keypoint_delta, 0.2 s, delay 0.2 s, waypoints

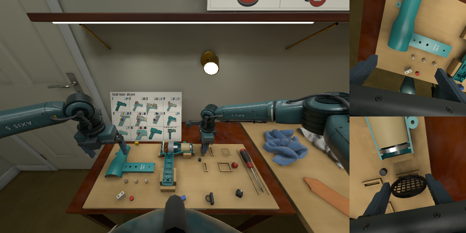R 147 494 390, 0 100 0, 0 0 100, 66. L -252 382 267, 1 100 1, 100 -1 10, 110. Base. Head 0 38. Camera 1291, 0 61 79, 100 0 0

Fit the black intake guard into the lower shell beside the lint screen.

R501461500497499510499500490 L493514530493500532508500466 B500500500
